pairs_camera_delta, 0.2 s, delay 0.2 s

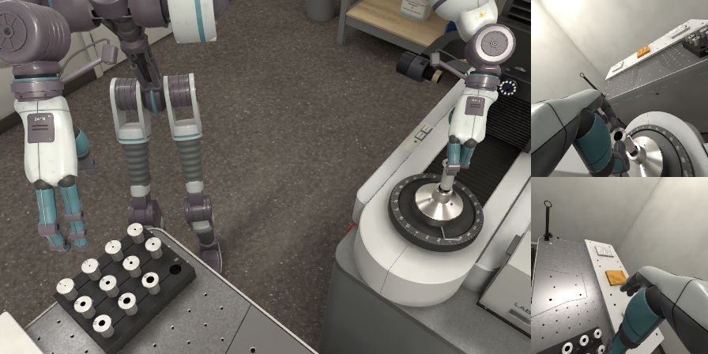R -283 39 720, 1 65 76, 8 76 -65, 119, tips 21 -14 152, 30 130 154, 6 130 155. L 405 -26 1018, 2 75 67, 28 -64 71, 16, tips 23 -32 134, 26 -81 136, 9 -56 79. Camera 954, -1 -65 -76

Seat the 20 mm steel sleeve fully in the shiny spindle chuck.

R: position x=+0 y=+0 z=+0 | L: position x=+2 y=-1 z=-1 rotation rx=+0.0 ry=+0.1 rz=-0.1 grip=-15 thumb thumb_x=+2 thumb_y=-15 thumb_z=-8 index index_x=+2 index_y=+15 index_z=-7 middle middle_x=+0 middle_y=+0 middle_z=+0
